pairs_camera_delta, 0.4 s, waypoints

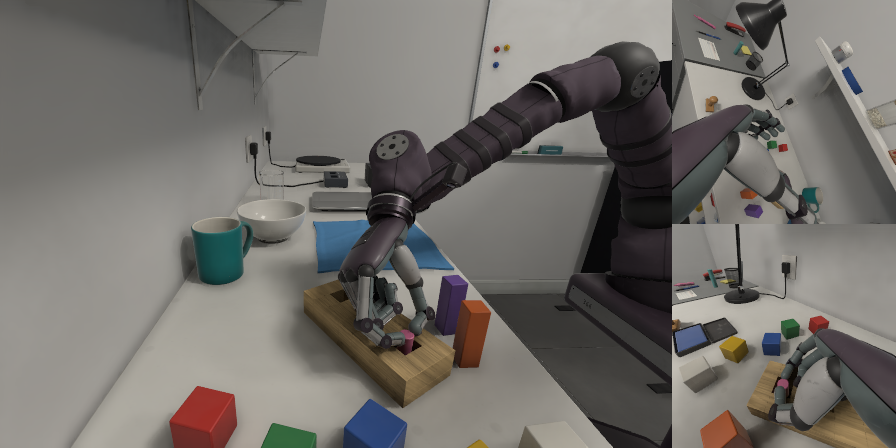R 83 136 381, 31 94 -14, -80 18 -57, 2, tips 17 28 122, 16 55 123, 7 35 71, -9 33 62, -22 33 56. L 279 -152 186, -86 0 52, 40 -64 66, 114, tips 15 24 137, 21 -109 141, 4 -109 141, -13 -110 136, -28 -111 118. Camera 298, 3 -94 -35

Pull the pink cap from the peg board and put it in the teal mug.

R: position x=-2 y=-43 z=-15 rotation rx=-1.1 ry=+3.7 rz=+1.5 grip=-2 thumb thumb_x=-1 thumb_y=+1 thumb_z=-1 index index_x=+1 index_y=-3 index_z=-2 middle middle_x=+0 middle_y=+1 middle_z=-2 ring ring_x=+0 ring_y=+2 ring_z=-2 little little_x=+0 little_y=+1 little_z=-1 | L: position x=+0 y=+0 z=+0 rotation rx=+0.0 ry=+0.0 rz=+0.1
